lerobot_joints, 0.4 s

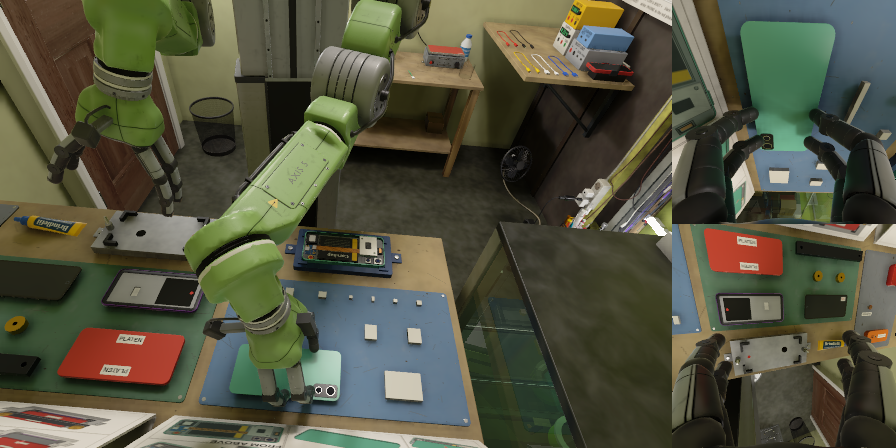R joints -1 -64 96 84 101 145 -145, 355 -277 202, 6 -33 -94, -19 -93 31, 126, tips 18 -74 147, 18 74 147, -18 74 147, -18 -74 147. L joints -31 41 8 38 23 -111 57, 576 -35 26, 5 24 -97, -98 19 -1, 55, tips 19 35 147, 18 -36 147, -18 -32 146, -18 33 146. Torso joints 772. Base. Camera 797 -47 550, -69 15 -71, 14 99 7
{"right_j1.pos": -1.0, "right_j2.pos": -64.1, "right_j3.pos": 96.2, "right_j4.pos": 83.7, "right_j5.pos": 101.3, "right_j6.pos": 145.1, "right_j7.pos": -145.0, "right_grip.pos": 100, "right_thumb_x.pos": 18.4, "right_thumb_y.pos": -73.9, "right_thumb_z.pos": 146.6, "right_index_x.pos": 18.4, "right_index_y.pos": 73.8, "right_index_z.pos": 146.7, "right_middle_x.pos": -18.4, "right_middle_y.pos": 73.8, "right_middle_z.pos": 146.7, "right_ring_x.pos": -18.4, "right_ring_y.pos": -73.8, "right_ring_z.pos": 146.7, "left_j1.pos": -31.3, "left_j2.pos": 40.8, "left_j3.pos": 7.7, "left_j4.pos": 38.2, "left_j5.pos": 22.7, "left_j6.pos": -111.2, "left_j7.pos": 56.5, "left_grip.pos": 44, "left_thumb_x.pos": 18.6, "left_thumb_y.pos": 35.0, "left_thumb_z.pos": 146.5, "left_index_x.pos": 18.4, "left_index_y.pos": -36.4, "left_index_z.pos": 146.7, "left_middle_x.pos": -18.4, "left_middle_y.pos": -32.1, "left_middle_z.pos": 146.2, "left_ring_x.pos": -18.4, "left_ring_y.pos": 32.5, "left_ring_z.pos": 146.2, "t1.pos": 772.4, "forward.pos": 0.0, "left.pos": 0.0, "turn_left.pos": 0.0}

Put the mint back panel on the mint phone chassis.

{"right_j1.pos": -1.0, "right_j2.pos": -64.1, "right_j3.pos": 96.2, "right_j4.pos": 83.9, "right_j5.pos": 101.3, "right_j6.pos": 145.1, "right_j7.pos": -145.0, "right_grip.pos": 100, "right_thumb_x.pos": 18.4, "right_thumb_y.pos": -73.8, "right_thumb_z.pos": 146.7, "right_index_x.pos": 18.4, "right_index_y.pos": 73.6, "right_index_z.pos": 146.7, "right_middle_x.pos": -18.4, "right_middle_y.pos": 73.6, "right_middle_z.pos": 146.7, "right_ring_x.pos": -18.4, "right_ring_y.pos": -73.6, "right_ring_z.pos": 146.7, "left_j1.pos": -31.3, "left_j2.pos": 35.9, "left_j3.pos": 12.6, "left_j4.pos": 42.6, "left_j5.pos": 25.9, "left_j6.pos": -117.4, "left_j7.pos": 58.9, "left_grip.pos": 32, "left_thumb_x.pos": 18.6, "left_thumb_y.pos": 28.2, "left_thumb_z.pos": 144.9, "left_index_x.pos": 18.4, "left_index_y.pos": -25.0, "left_index_z.pos": 144.8, "left_middle_x.pos": -18.4, "left_middle_y.pos": -25.4, "left_middle_z.pos": 144.9, "left_ring_x.pos": -18.4, "left_ring_y.pos": 24.8, "left_ring_z.pos": 144.8, "t1.pos": 772.3, "forward.pos": 0.1, "left.pos": 0.0, "turn_left.pos": 0.0}
